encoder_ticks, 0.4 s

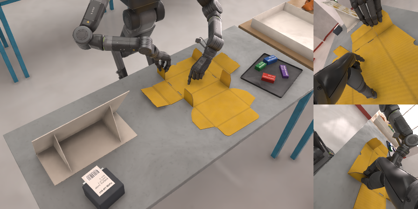R joints 37 50 -61 112 78 -57 -45, 343 -126 65, 7 0 -100, 0 100 0, 0, tips 15 37 124, 21 49 125, 2 49 124, -13 49 122, -27 48 109. L joints 43 19 -56 73 71 -60 -49, 469 21 12, 1 -1 -100, -14 99 -1, 74, tips 15 15 121, 15 -104 124, 6 -43 74, -10 -40 66, -21 -39 60. Torso joints 394. Base. Camera 1361 -866 1117, -56 39 -73, 56 83 1
2470,2617,1356,3317,2930,1401,1537,0,15,37,124,21,49,125,2,49,124,-13,49,122,-27,48,109,2532,2269,1409,2881,2858,1361,1494,74,15,15,121,15,-104,124,6,-43,74,-10,-40,66,-21,-39,60,394,0,0,2048

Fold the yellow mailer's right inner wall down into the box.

2555,2515,1357,3104,3115,1228,1499,0,21,78,100,19,25,112,5,39,119,-11,43,119,-27,49,109,2527,2265,1405,2864,2858,1365,1482,59,14,8,123,16,-92,127,6,-44,75,-10,-40,66,-21,-39,60,393,0,0,2048
